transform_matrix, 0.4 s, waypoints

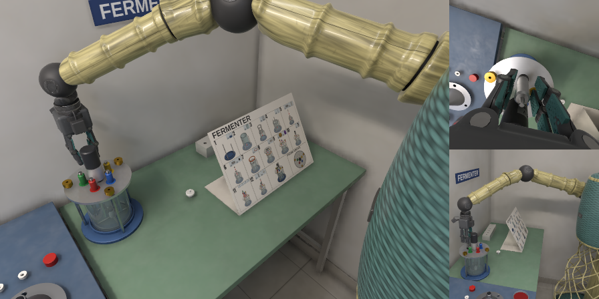R 960 54 254, 0 1 -100, -26 -97 -1, 37. Base. Camera 208 408 784, 46 -66 -59, -83 -56 -2
matrix: 0.966 -0.259 0.004 0.960 -0.259 -0.966 0.006 0.054 0.002 -0.007 -1.000 0.254; gripper: 0.037
base: 0.000 0.000 0.000

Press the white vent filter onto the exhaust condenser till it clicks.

matrix: 0.966 -0.259 0.004 0.950 -0.259 -0.966 0.005 0.044 0.003 -0.006 -1.000 0.331
